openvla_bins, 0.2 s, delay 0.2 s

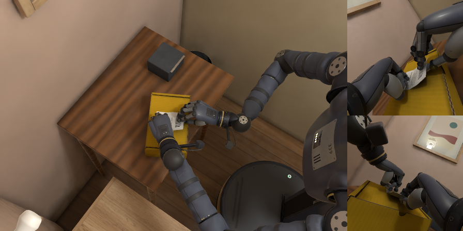R 26 13 1265, -83 15 54, -52 -53 -67, 0, tips 15 34 124, 21 46 124, 4 49 125, -12 47 122, -28 49 109. L -45 24 1284, -18 -8 98, 24 96 13, 0, tips 21 -44 80, 17 -48 125, 6 -44 75, -10 -40 67, -23 -38 59. Base. Camera 1264, 3 -42 -91

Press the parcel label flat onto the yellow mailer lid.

128 128 128 128 128 128 52 128 121 129 129 139 128 128 137 129 128 139 128 128 138 128 128 128 128 128 128 128 0 128 128 128 128 128 128 128 128 128 128 128 128 128 128 128 128 128 128
